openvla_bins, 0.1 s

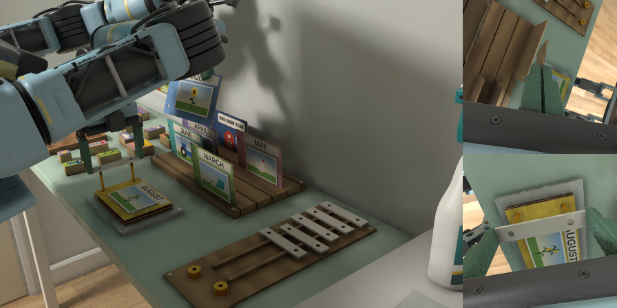R -245 12 1044, 4 92 40, 81 -27 53, 103. L -48 -163 1009, 17 96 -21, -67 -5 -74, 1. Base. Camera 1278, -5 -92 -39

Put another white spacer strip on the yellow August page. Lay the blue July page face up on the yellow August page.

128 130 130 128 128 128 227 128 128 128 128 128 128 5 128 128 128
